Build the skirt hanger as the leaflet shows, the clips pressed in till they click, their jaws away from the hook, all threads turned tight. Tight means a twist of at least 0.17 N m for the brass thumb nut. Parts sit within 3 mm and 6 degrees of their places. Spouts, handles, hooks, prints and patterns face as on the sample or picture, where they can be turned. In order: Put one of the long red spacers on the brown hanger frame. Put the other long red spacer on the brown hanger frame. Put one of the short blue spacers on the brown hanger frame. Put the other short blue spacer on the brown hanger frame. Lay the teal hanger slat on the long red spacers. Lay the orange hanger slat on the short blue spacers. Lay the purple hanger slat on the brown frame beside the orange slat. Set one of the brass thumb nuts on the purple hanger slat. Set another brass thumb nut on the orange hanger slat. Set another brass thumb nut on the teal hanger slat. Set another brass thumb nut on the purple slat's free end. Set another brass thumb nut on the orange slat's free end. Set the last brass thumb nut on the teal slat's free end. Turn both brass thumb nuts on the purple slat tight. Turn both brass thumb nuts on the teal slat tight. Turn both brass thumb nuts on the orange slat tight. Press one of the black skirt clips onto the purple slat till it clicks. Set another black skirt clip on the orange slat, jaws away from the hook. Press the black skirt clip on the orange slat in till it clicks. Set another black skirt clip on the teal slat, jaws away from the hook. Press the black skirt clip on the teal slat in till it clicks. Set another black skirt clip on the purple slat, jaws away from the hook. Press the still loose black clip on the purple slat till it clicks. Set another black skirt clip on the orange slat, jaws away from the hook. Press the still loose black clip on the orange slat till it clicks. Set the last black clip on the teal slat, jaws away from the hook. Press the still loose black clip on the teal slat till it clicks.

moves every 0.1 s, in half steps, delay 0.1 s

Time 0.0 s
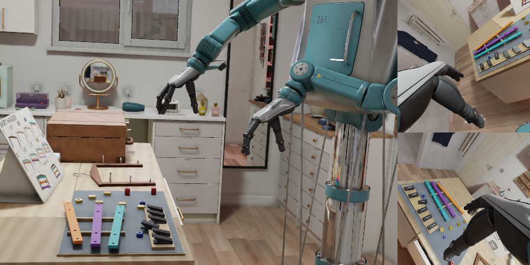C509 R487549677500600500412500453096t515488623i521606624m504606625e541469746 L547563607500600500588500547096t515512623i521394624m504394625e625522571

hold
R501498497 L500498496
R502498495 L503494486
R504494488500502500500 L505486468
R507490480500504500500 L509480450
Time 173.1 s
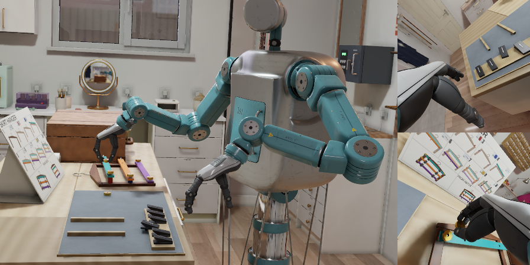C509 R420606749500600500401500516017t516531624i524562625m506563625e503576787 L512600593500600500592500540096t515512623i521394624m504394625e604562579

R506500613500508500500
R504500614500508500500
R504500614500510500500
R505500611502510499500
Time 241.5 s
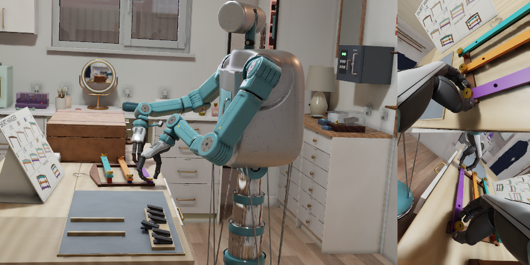C509 R441622834500600500486500401034t515522624i524571625m506572626e504561888 L460622756500600501584500555034t515478624i524429625m506429625e519584708

hold
R500502500
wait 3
Rt500505500i499496500m500496500 Lt500496500i500502501m500504500
Rt500510500i499490500m500490500 Lt500490500i500508501m500510500
Rt500504499i500498499m500498499 Lt500490500i500511500m500510500
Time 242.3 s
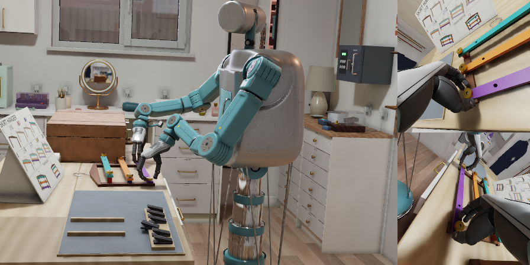C509 R441623834500600500485500401032t515523624i524570625m506571626e504561888 L460622757500600501584500554033t515477624i524429625m506429625e519584708

Rt500501500i500499500m500499500 Lt500496499i500502499m500502499
Ri500496500m500496500 Lt501490497i499503498m500504497
Rt500505499i500497500m500496499 Lt501484495i499505498m500507496
Rt501512497i499494499m500494498 Lt501483495m500508497
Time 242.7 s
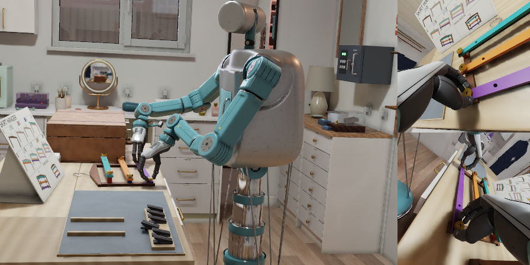C509 R441623834500600500485500401024t515527624i524566625m506567625e504561888 L460622757500600500584500554020t515471624i524436625m506435625e519584708

Rt502520494i499492497m500492496 Lt501488497i499504499m500507498
R500500500500504500500 L500498500500504500500t501491497i499503499m500506498
R502500499500518500500t501516495m500492497 L500500500500518500500
R500498500500536500500 L500500500500538500500
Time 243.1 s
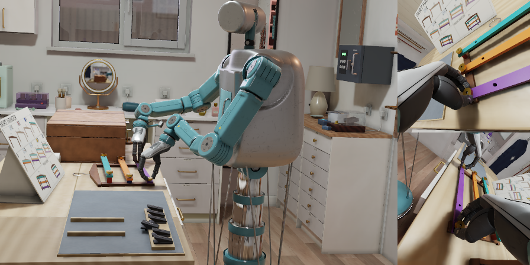C509 R441623834500600500484500401016t515531624i524561625m506563625e505561888 L460622757500600500584500554017t515468624i523437625m507436625e519584708

R500498500500558500500 L500500500500560500500
R500500500500570500500 L502500499500572500500e496478422
R502500499500560500500 L502500499500562500500t499490497
R500498500500542500500 L502500499500544500500t498488497i500505499m499507498
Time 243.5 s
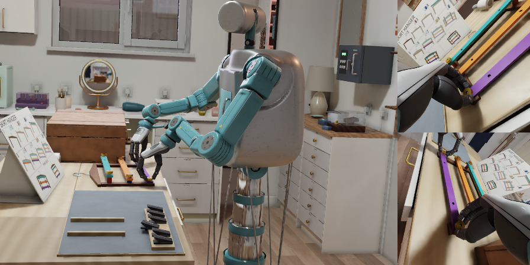C509 R442623834500600500445500416016t514531624i524561625m507563625e511559893 L460622756500600500599500513017t517468623i523436625m507436625e519582696

R501498502 L500500500500522500500t498491498i500504499m500505498
R501498502498506501500 Lt497491498
Rt504516495m499491496
Lt497489497m500506498
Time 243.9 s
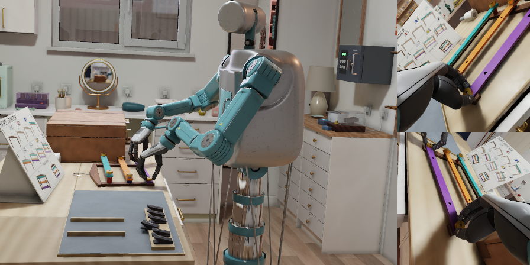C509 R442623834500600500435500424016t514531624i524561625m507563625e513559894 L460622756500600500600500498017t517468624i524437625m506436625e519579691

Lt498487496i499505499m499507498
Lt498486495i499506498m499508497
hold
Lt498489497i500504499m500507498
R500496500 Lt498492497i500503499m500506498
hold
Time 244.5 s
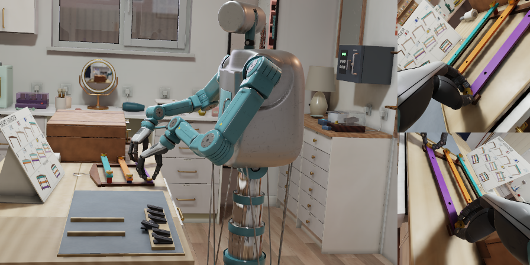C509 R442623834500600500435500424016t515531624i524562625m506563625e513559894 L460622756500600500600500499016t516468624i524437624m506436625e519580691

Lt497491497
L502500499
Rt503516495i498492498
Rt504525491i498488496m500487495 Lt499484495i499506498m500509496
Rt504527489i497487495m500486494 Lt499482494i499507498m500510496
R498498501500506500500t504528489i497486495m499485494 L501500502500506500500i499508498
R499498503500514500500 L499500503500514500500m500511496
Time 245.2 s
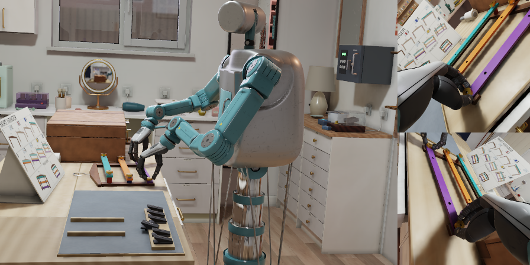C509 R442622834500600500435500424015t515532624i524561625m506563625e513559894 L460622756500600500600500499016t516467623i524437624m506436625e519580691

R501498502500520500500 L499500503500520500500
R501498502500522500500 L500500500500520500500t498482494
R500500500500520500500 L500500500502520499500
R500498500500520500500 L500500500500520500500t499478492i498509497m500512495
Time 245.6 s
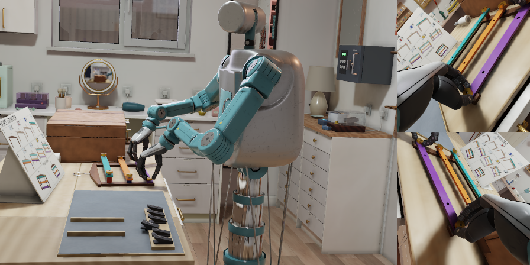C509 R442622835500600500428500431014t515532624i523562625m505562625e515560894 L460622757500600500599500489015t516467624i524438625m506436625e518578688

R500498500500520500500 L500500500500522500500t499476490i498511496m500514494
R500498500500520500500 L500500500500522500500t500474489i498512495m500515493
R500498500500520500500 L500502500500520500500
R500498500500520500500 L502502499500520500500i498512496
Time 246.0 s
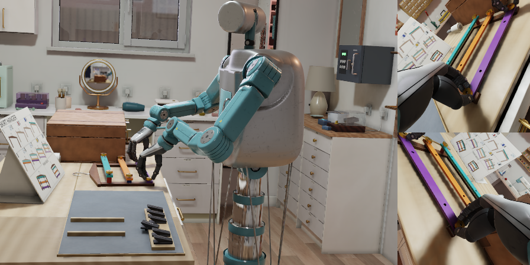C509 R441622835500600500418500442014t515532624i523562625m505562625e517562893 L460622757500600500597500474015t516467623i524438624m506436625e518576685

R500498500500520500500 L502500499500520500500t499474489
R499498498502520499500 L500500500500520500500e491482482
R500498500502516499500 L500502500500514500500
R500498500500508500500
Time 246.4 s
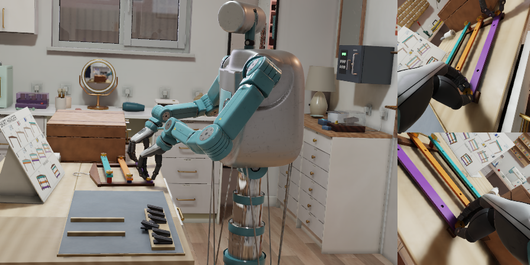C509 R442622835500600500411500454014t514532624i523561625m505562625e519565891 L460622757500600500592500461014t516467623i524438624m507436625e516573682

hold
hold
R500498500500504500500 L500500500500506500500
R501498502500510500500 L501500502500512500500
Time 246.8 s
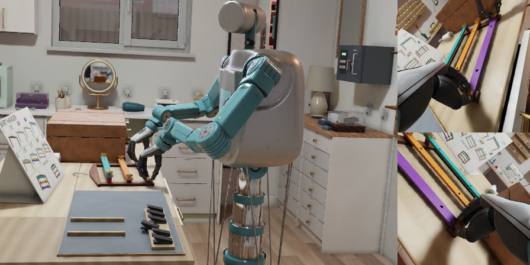C509 R441622835500600500409500459014t513532624i523561625m505562625e519566891 L460622757500600500590500457014t516467624i524438624m507436625e516572681

R501498502500512500500 L501502502500514500500
R499498503500512500500 L501502502502512499500
R498498501500514500500 L500502500500512500500
R500498500500514500500 L500502500500512500500
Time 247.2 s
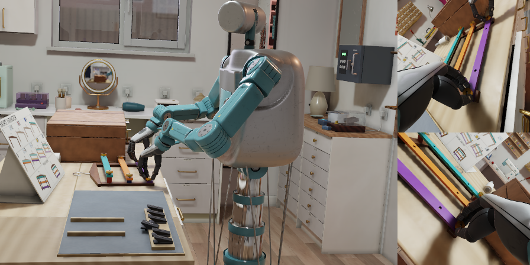C509 R441622835500600500406500467014t513532624i523561625m505562625e520568890 L460622757500600501586500449014t516467624i524438624m507436625e515571680

R500498500500512500500t507528488i498485494 L500502500500514500500
R500500500500512500500 L500500500500514500500
R500500500500512500500 L500500500500512500500
R500498500500512500500 L500502500500512500500
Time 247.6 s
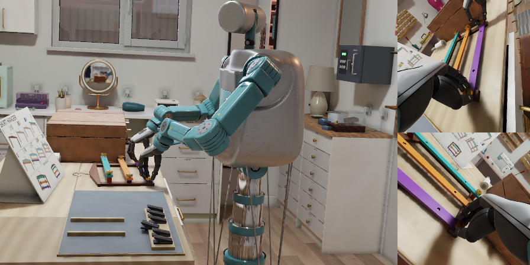C509 R441623835500600500403500475013t513533624i525561625m505562625e521570888 L460622757500600500581500442014t516467624i524438624m507436625e514569679

R499496498500514500500 L500502500500514500500
R499498498500514500500 L500502500500514500500
R500498500500512500500 L500502500500512500500
R500498500500512500500 L500502500500512500500
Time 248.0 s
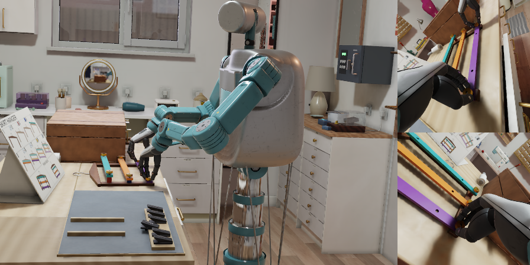C509 R441622835500600500401500483013t513533624i525560625m505562625e522572886 L460622757499600500577500436014t517467624i524438624m507437625e513568678

R500498500500512500500 L500502500499514498500
R499498498500512500500t509527488i496485494 L500502500499514498500
R500498500502512499500 L502502499500514500500
R500498500500514500500 L502502499502512499500
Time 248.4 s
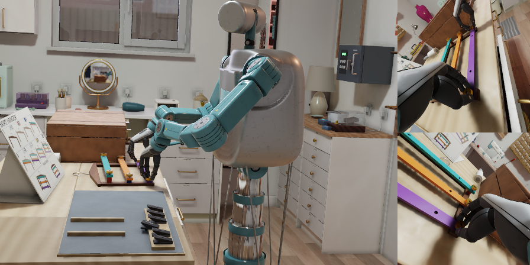C509 R441622835500600500400500492013t512533623i525560625m505562625e522574884 L460622757500600500570500429014t517467624i524438624m507437625e512566677

R500498500500514500500 L500502500502512499500
R500498500500512500500 L500502500500512500500t496475489m499514494
R500498500500508500500 L503502501500510500500
hold
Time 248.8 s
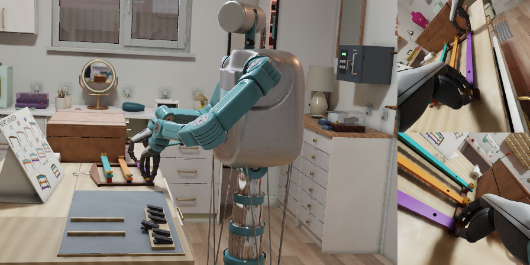C509 R441622835500600500400500500013t513533623i524561625m505562625e523576882 L460622757500600500564500423014t518467624i524438625m507437625e511564676

Rt510528489
L500502500
hold
R498498501500504500500 L501502502500504500500
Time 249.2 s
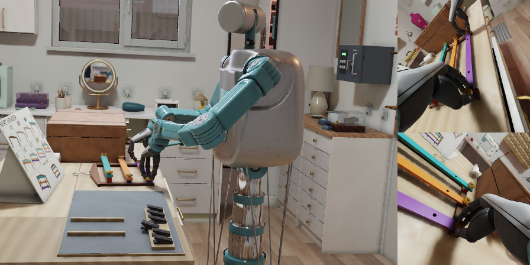C509 R442622835500600500400500501014t513532624i524561625m505562625e523577881 L460622757500600501564500423014t518467623i524438625m506437625e511564676

R499498503500508500500 L501502504500508500500
R499498503500512500500 L501502504500510500500
R501498502500514500500e495504493 L501502504500512500500
R500498500500514500500 L501502502500512500500
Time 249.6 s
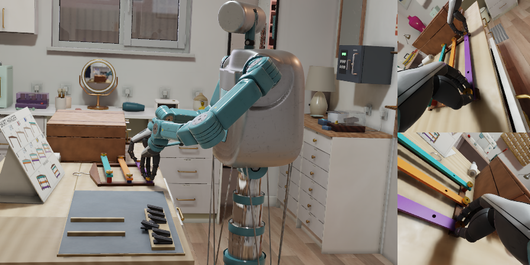C509 R441622835500600500400500507014t513532624i524561625m505562625e523577880 L460622757500600501560500420014t518467623i524438625m506437625e510563676

R498498501500512500500 L501502502500512500500t494475489
R498498501500512500500 L501502502500512500500
R500498500500512500500t511528488 L501502502500514500500
R500498500500514500500 L501502502500514500500
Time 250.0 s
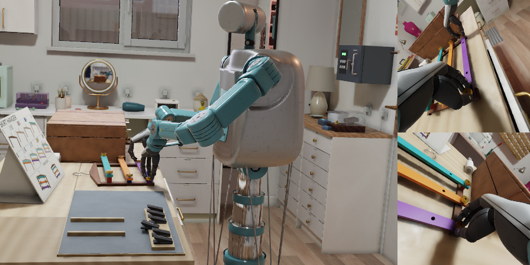C509 R441622835500600500401500514014t513532624i524560625m505562625e523579879 L460622758500600501554501416014t517467623i524438625m506437625e509562676

R500498500500514500500 L501502502500512500500
R500498500500514500500 L501502502500512500500
R500498500500512500500 L500502500500512500500
R498498501500510500500 L500502500500510500500
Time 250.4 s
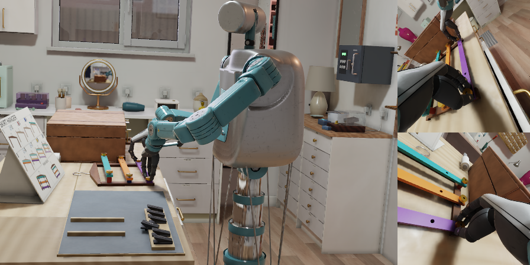C509 R442622835500600500403500523014t514532624i524560625m505562625e523580876 L460622758500600501547501412014t517467623i524438624m506437625e507560676

hold
hold
hold
R500498500500506500500 L501502502500506500500t493475490
R499498503500510500500 L500502504500510500500
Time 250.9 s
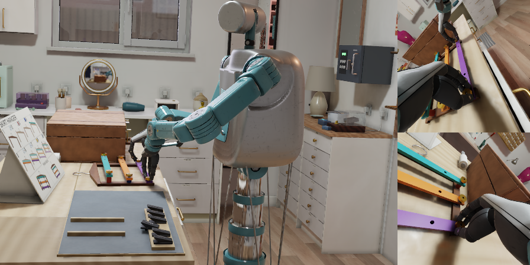C509 R441622835500600500403500526014t514532624i524560625m505562625e522581875 L460622758500600501544501410014t517467623i524439624m506437625e507560676

R499500503500512500500 L499502503499512498500
R498500501500512500500 L500500500499512498500
R500498500500512500500 L500500500500512500500
R500498500500512500500 L500502500500510500500
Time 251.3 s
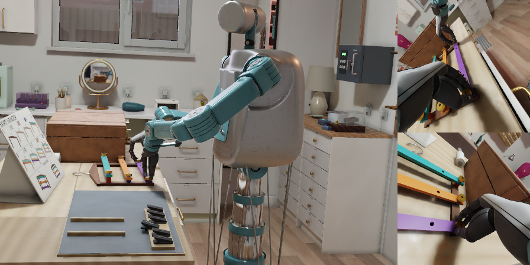C509 R441622835500600500405500531014t514532624i524560625m505562625e522582873 L460622758500600501539500408013t516467624i524441624m506436625e506559677

R500498500500512500500 L501502502500510500500
R500498500500510500500 L501502502500510500500
L503502501500508500500
R499498498500504500500 Lt493475489i498507497
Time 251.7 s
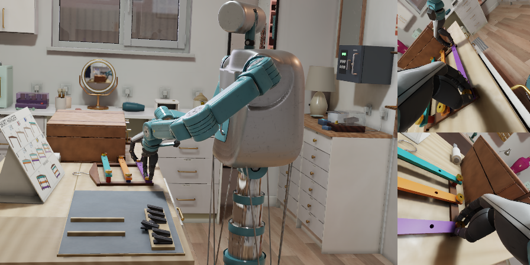C509 R441622836500600500408500538014t514532624i524560625m505562625e522584871 L460622758500600501533501406013t517466624i524442624m506436625e505558677

hold
hold
Rt509522492i497488496m501488495 Lt495481493i499505498m500512495
Rt503508498i499496499m501496499 Lt498494498i500502499m500504498
Rt500499500i500501500m499500500 Lt500501500i500499500m500499500
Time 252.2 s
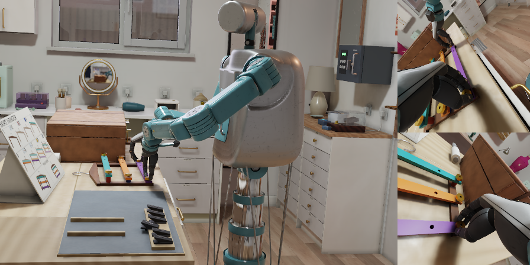C509 R441622835500600500408500540014t514532624i524560625m505562625e522584871 L460622758500600501531501405013t516466624i523441623m506436625e505558677

R500498500t500499500i500501500m499501500 Lt500501500i500499500
Rt501499500i500502500m499501500 Lt500502500i500498500m500498500
Rt501499500i500502500m500502500 Lt500502500i500498500m500498500
Rt501494500i500506500m500505500 Lt499507500i500494501m500495500
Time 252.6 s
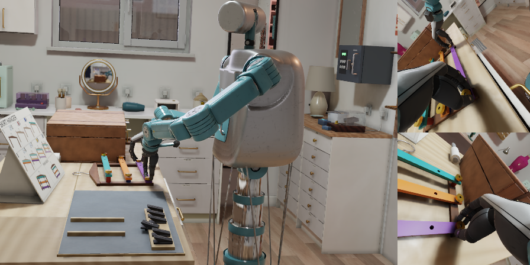C509 R441622835500600500408500540019t513529624i524562625m504565626e522584870 L460622758500600501531501405018t517469624i524439624m505433625e505558677

Rt502491500i500510500m501508499 Lt499508500i500492501m501493500
Rt502493500m502505499 Li500492501m501496499
Rt501497500i499504500 Li500495501m501499500
Rm501500500 Li500497501m500502500
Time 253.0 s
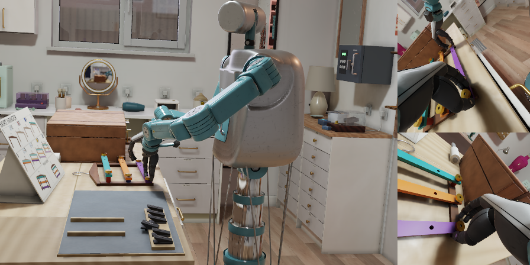C509 R441622835500600500409500540034t514522624i524571625m505571625e522584870 L460622758500600501531500405031t516476624i524432625m506427625e505558677

R500500500500494500500t500501500 L497498499500496500500e497494499
R500500500500484500500 L497498499500490500500m500501500e499496496
R501500502500466500500 L497498499500478500500
R501498502500448500500 L498498501500468500500
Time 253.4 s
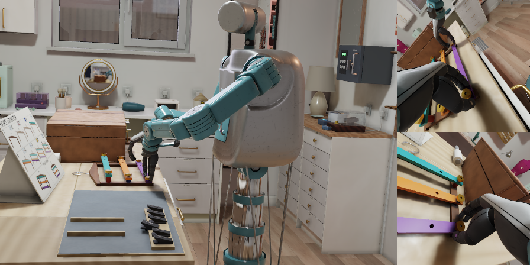C509 R441622835500600500406500533034t515522624i523571625m506571625e522583872 L460622758500600500535500406033t516477624i524429626m506429625e504557677

R501498502500444500500 L496498500500464500500
R501498502500446500500 L497500499500466500500
R501500502500448500500 L496500500501466502500
R501500502500444500500 L497502499500466500500
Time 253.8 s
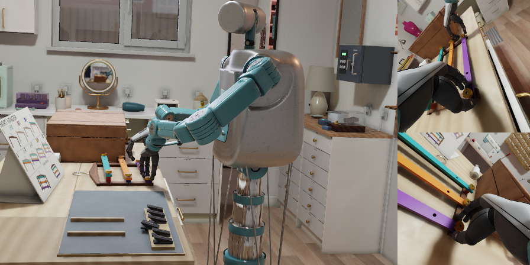C509 R441622836500600500400500499034t515522624i523571625m506571625e522576883 L459622758500600501554500416033t516477624i524429626m506429625e507561676

R502502499499426498500 L498500501500466500500
R500502500499410498500 L497502499500470500500
R500500504498420501500 L498502501500480500500
R497500503498440501500
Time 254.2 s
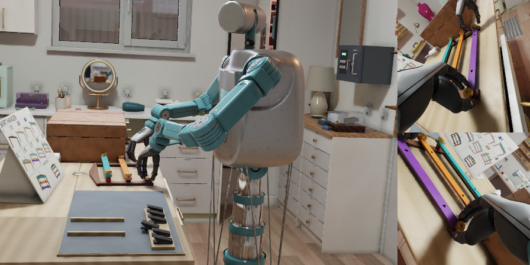C509 R442622836500600501418501443034t515522624i523571625m506571625e518563893 L459622758500600501574500433033t516477624i524429626m506429625e511566677

R500500500498466501500
L500500500
hold
hold
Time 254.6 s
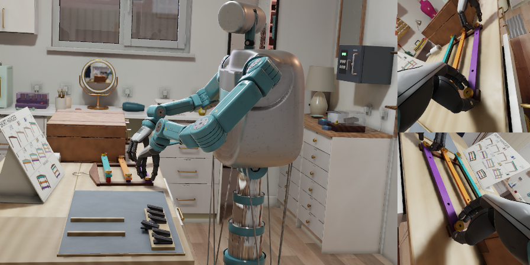C509 R442622836500600500431500427034t515522624i523571625m506571625e514558895 L459622758500600501575500434033t516477624i524429626m506429625e511566678

hold
hold
R500502500
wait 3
Rt500505500i500495500m500495500 Lt500496501i500506500m500505500
Rt500511500i500490500m500489500 Lt500490501i500511500m500511500
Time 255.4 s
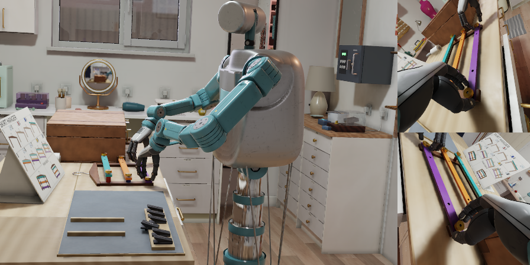C509 R442622836500600500431500428034t515522624i523571625m506571625e514558895 L459622758500600501575500434033t516477624i524429626m506429625e511566678

Rt500501500i500499500m500499500 Lt500498500i500502500m500501500
Rt501507499i500498500m500497499 Lt500491498i500505499m500504499
Rt500499500i500497500m500499500 Lt501486496i499507498m500506498
Rt500499500i500496500m500501500 Lt501487497
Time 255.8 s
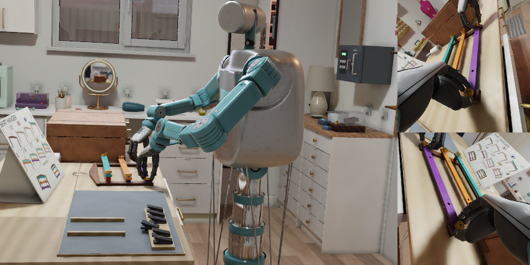C509 R442622836500600500431500428023t515528624i524566625m506566625e514558895 L459622758500600501575500434022t516472625i524435626m506434625e511566678

Ri500495500m500502500 Lt500491498i499505499m500504499
Rt500505499i500499499m500498499 Lt500490497i499506498
Rt501512497i499496498m500493498 Lt501489497m500504498
Rt502518495i499494498m500491498 Lt501488496i499507498m500505498
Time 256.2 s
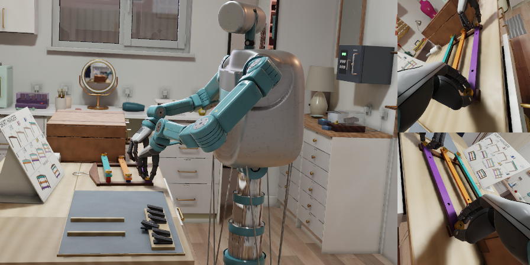C509 R442622836500600500431500428021t515528624i524562625m506566625e514558895 L459622758500600501575500434017t515469624i524437625m506437625e511566678

Rt501511497i499495499m500495499
R499500498 Lt501488497
L500500500500504500500
L500500500500508500500
R500502500t501511497 L502500499500510500500
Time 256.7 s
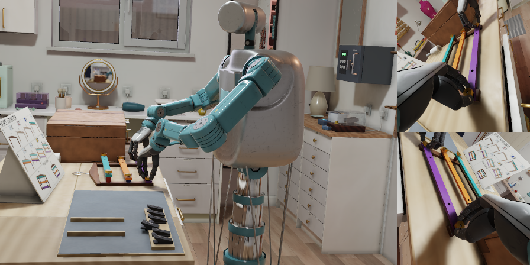C509 R442622836500600500431500428017t515531624i523562625m506563625e514558895 L459622758500600501575500434017t516469624i524437625m507438625e511566678

L502500499500512500500
Rt501513497m500495498 L502500499500510500500t500487496
Rt501514495i499495498m500494497 Lt500486496i499508498m499506498
Rt501516495i499494498m499493497 Lt500484494i498509497m499507497
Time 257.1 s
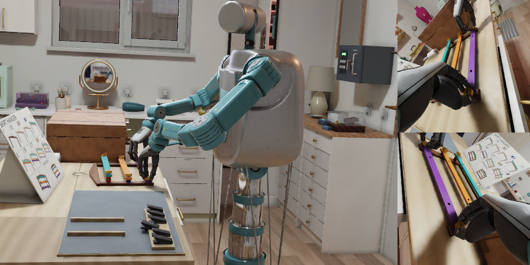C509 R442622836500600500431500428017t515531624i523561625m506563625e514558895 L459622758500600501570500428016t516469624i524437625m507438625e510565677

Lt500483494i498510497
Lm500507497
Lt500481493i498512496m500509496
Lt501473490i498515495m500512495
L500500500500502500500t501472488i498516494m500513494
L499500503500510500500
L499500503500516500500i497516494
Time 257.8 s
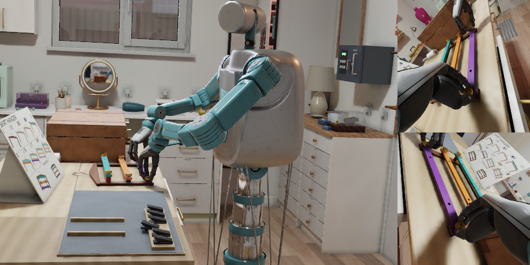C509 R442622836500600500431500428016t515531624i523561625m506563624e514558895 L459622758500600501568500427014t517467624i525438625m506438624e510565677

L500500504500520500500
L501500504500520500500
L501500504500522500500
L501500502500522500500
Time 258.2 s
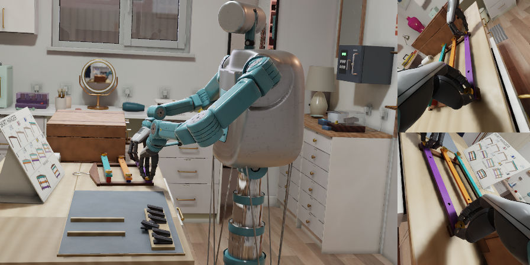C509 R442622836500600500431500428016t515531624i523561625m506563624e514558895 L459622758500600500558500419014t519468624i525438625m506439624e508562676

L501500502500522500500
L501500502500522500500t497472488m500512495
L501500502500522500500
L501500502500522500500
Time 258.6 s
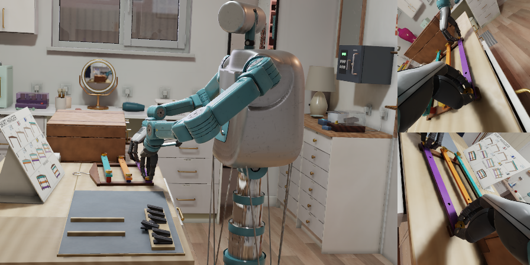C509 R442622836500600500431500428016t515531624i523561625m506563624e514558895 L459622758500600500547500412014t520468624i524438625m506439624e506559676

L501500502500522500500t495472488e485482506
L500500500499520498500
hold
L500500500500506500500t493472488m500511495
